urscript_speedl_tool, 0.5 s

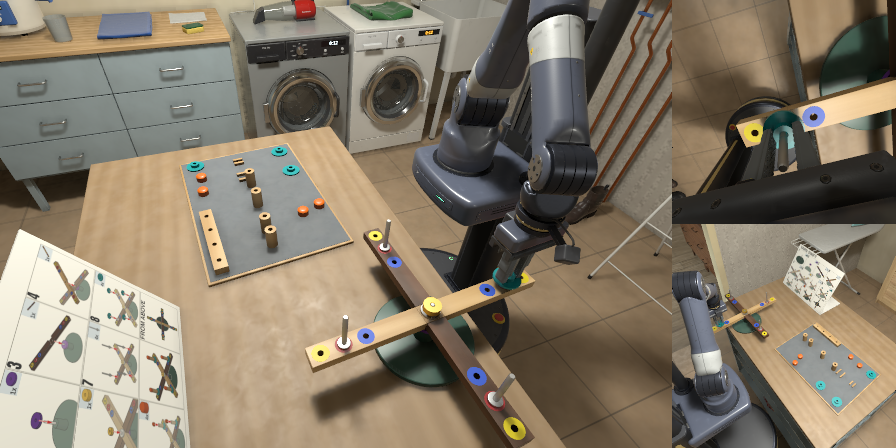R 326 519 444, 0 100 0, -92 0 -39, 23. Base. Camera 636, 1 67 74, 100 -2 0

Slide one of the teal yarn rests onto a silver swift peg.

speedl(in_tool([0.000, 0.001, 0.013, 0.00, 0.00, 0.00]), a=5)
rq_move(255)
set_base([0.000, 0.000, 0.000])
